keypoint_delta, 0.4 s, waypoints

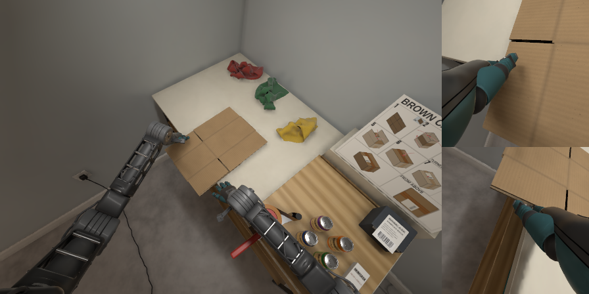R 38 767 128, 15 94 -31, -42 34 84, 29, tips 56 104 74, 27 144 97, 4 153 102, -17 145 98. L -208 768 384, -3 94 -33, -7 -34 -94, 28, tips 55 -104 74, 26 -141 100, 4 -153 102, -17 -145 97. Base. Head 10 62. Camera 1598, 0 88 47, 100 0 0

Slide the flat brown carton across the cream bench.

R488506515499501505502498497t500500500i500499501m500500500r500499501 L512508484497501504499498495t500500501i502497496m500500499 B500500500
